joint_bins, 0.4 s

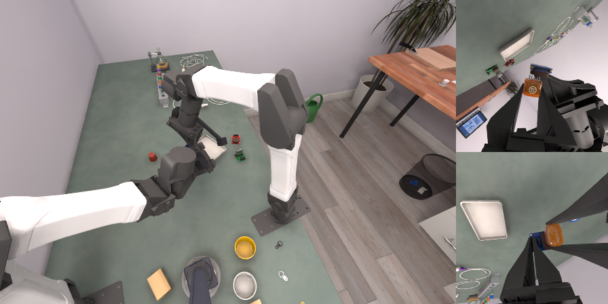R joints 28 12 90 63 78 -9, 356 -113 124, 13 30 -94, -62 76 16, 4. L joints 70 8 124 -20 118 -43, 316 -99 139, 72 -62 -33, 59 28 76, 30. Camera -91 -33 640, 57 -27 -78, -43 -90 0

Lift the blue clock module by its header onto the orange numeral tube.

128 128 128 128 128 128 0 126 130 128 123 126 126 68
